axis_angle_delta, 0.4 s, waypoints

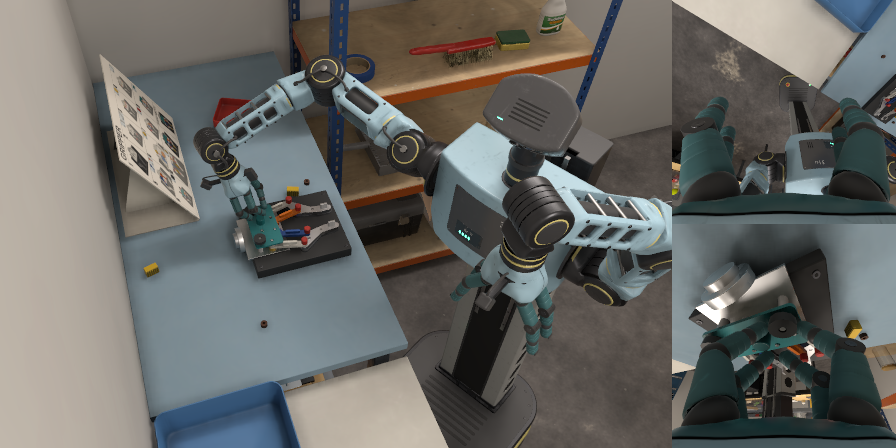R 265 -548 94, -26 33 -91, -79 -62 0, 28, tips 18 -24 131, 19 20 131, -19 2 130, -19 -19 130. L 411 167 533, 0 0 -100, 0 -100 0, 112, tips 19 66 131, 19 -66 131, -19 -66 131, -19 66 131. Base. Camera 996 350 1375, -49 -43 -76, -67 74 2

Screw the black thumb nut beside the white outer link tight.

right position: -0.4 -0.4 -0.2; rotation: -0.01 0.03 1.00 21.3; gripper: 2.7; thumb: 0.0 -0.1 0.0; index: 0.0 -0.2 0.0; middle: 0.0 0.3 0.1; ring: 0.0 0.5 0.1
left position: 0.1 -0.1 0.0
base: 0.0 0.0 0.0
